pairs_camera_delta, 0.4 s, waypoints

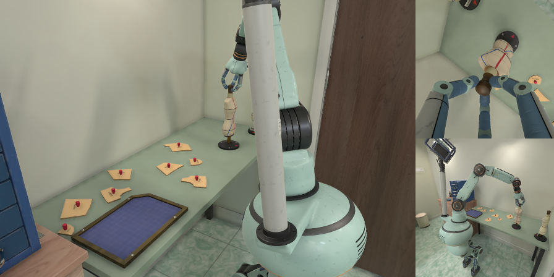R 107 -238 1421, -19 72 66, -44 54 -72, 22, tips 0 -19 147, 15 9 147, -17 10 147. Base. Camera 631, 0 -92 -39

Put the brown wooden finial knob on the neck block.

position x=-1 y=-2 z=+1 rotation rx=-9.8 ry=-3.3 rz=-8.9 grip=+15 thumb thumb_x=+0 thumb_y=-6 thumb_z=+0 index index_x=+7 index_y=+5 index_z=+0 middle middle_x=-6 middle_y=+3 middle_z=+0 | base forward=+0 left=+0 turn_left=+0.0
